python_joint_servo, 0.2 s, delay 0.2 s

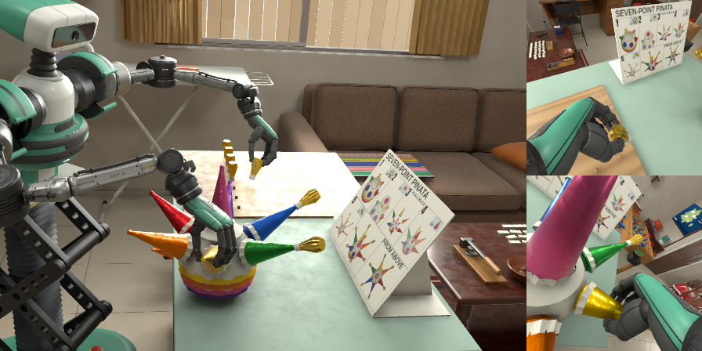R joints 78 52 -63 93 53 -74 27, 617 -272 160, 0 -18 -98, 99 13 -3, 32, tips 14 22 124, 22 70 126, 4 68 125, -13 63 122, -27 64 109. L joints 94 74 -87 96 97 -56 50, 555 306 171, -9 -58 -81, -92 -27 30, 21, tips 15 -28 124, 21 -65 126, 4 -63 125, -13 -57 121, -28 -60 109. Torso joints 239. Base. Camera 977 -1318 801, -22 90 -37, 96 27 7
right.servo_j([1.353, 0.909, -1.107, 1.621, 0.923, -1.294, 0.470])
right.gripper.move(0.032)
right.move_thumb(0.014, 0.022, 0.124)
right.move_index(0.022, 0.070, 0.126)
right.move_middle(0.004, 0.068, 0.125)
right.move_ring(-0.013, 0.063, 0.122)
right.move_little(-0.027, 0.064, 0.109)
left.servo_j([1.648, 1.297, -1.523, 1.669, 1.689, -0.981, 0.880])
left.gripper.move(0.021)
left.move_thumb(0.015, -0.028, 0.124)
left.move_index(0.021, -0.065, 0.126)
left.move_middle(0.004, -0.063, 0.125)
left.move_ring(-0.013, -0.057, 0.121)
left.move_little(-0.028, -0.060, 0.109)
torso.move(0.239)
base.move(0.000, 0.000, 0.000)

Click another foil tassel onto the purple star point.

right.servo_j([1.338, 0.933, -1.113, 1.774, 0.805, -1.515, 0.841])
right.gripper.move(0.017)
right.move_thumb(0.019, 0.045, 0.118)
right.move_index(0.020, 0.057, 0.122)
right.move_middle(0.005, 0.061, 0.122)
right.move_ring(-0.013, 0.060, 0.121)
left.servo_j([1.623, 1.011, -1.462, 1.332, 1.992, -1.010, 0.882])
left.gripper.move(0.006)
left.move_thumb(0.017, -0.049, 0.117)
left.move_index(0.020, -0.051, 0.121)
left.move_middle(0.005, -0.056, 0.123)
left.move_ring(-0.013, -0.058, 0.121)
torso.move(0.238)
